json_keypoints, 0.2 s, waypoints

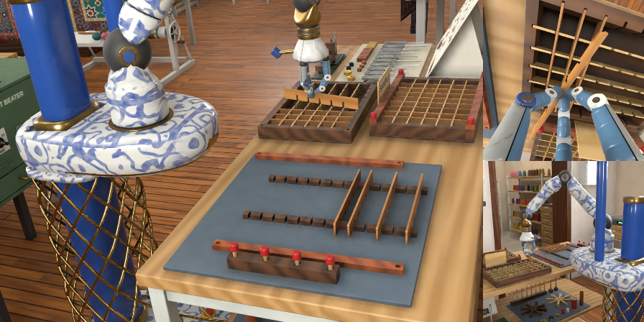R 397 323 109, 1 -1 -100, 26 96 0, 0, tips 0 -10 147, 5 4 146, -6 4 146. Base. Camera 871 -1140 671, -39 81 -44, 92 38 -12
{"arm": {"points": [395.5, 323.3, 228.6, 394.1, 312.9, 108.6, 399.4, 332.2, 108.5], "thumb": [0.0, -10.2, 147.0], "index": [5.1, 4.3, 145.9], "middle": [-5.6, 4.1, 145.8]}, "base": [0.0, 0.0, 0.000]}

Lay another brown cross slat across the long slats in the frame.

{"arm": {"points": [379.6, 367.3, 223.9, 379.5, 353.8, 103.8, 382.6, 382.2, 104.0], "thumb": [0.0, 6.9, 137.4], "index": [-12.9, -7.7, 132.5], "middle": [12.1, -7.3, 131.9]}, "base": [0.2, -0.1, -0.001]}
